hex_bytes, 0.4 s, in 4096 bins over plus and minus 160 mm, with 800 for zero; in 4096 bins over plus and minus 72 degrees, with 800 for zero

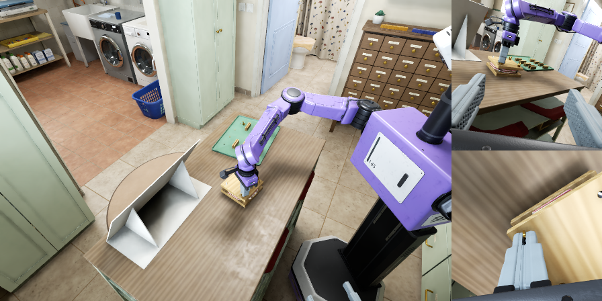R 73 792 623, 0 100 0, -45 0 89, 2. L 265 705 221, -27 -6 96, 96 -13 26, 94. Base. Camera 868, 0 67 74, 100 1 0

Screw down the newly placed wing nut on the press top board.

8058028008057F7D51FFF800800800800800800000800800800
